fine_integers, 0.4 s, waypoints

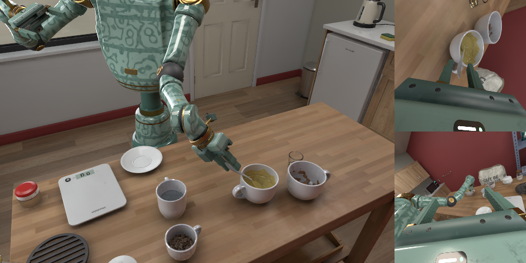R 389 -118 451, 20 98 -7, 92 -21 -34, 110. L 483 517 121, -16 63 -76, 33 76 55, 32. Camera 1127 630 697, -78 -27 -57, -33 95 0
38897,-11775,45088,-15281,-8638,-10698,11000,48273,51688,12149,-3886,-26929,-9215,3248

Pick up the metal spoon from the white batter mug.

38883,-11753,45089,-15281,-8642,-10698,11000,48262,51826,11916,3772,-27049,-11193,2447
